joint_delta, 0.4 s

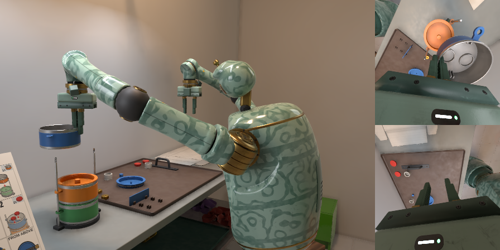R joints 150 59 -102 94 -129 153 64, 464 -354 308, -1 0 -100, -100 -1 1, 36. L joints 134 29 -99 53 -128 142 80, 617 279 294, 0 1 -100, 94 34 0, 3. Torso joints 202. Base. Camera -65 1117 462, 34 -93 -14, -94 -35 1

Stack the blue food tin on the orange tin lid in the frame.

R500500500501500500500500 L512542501569511496465497 B500500500
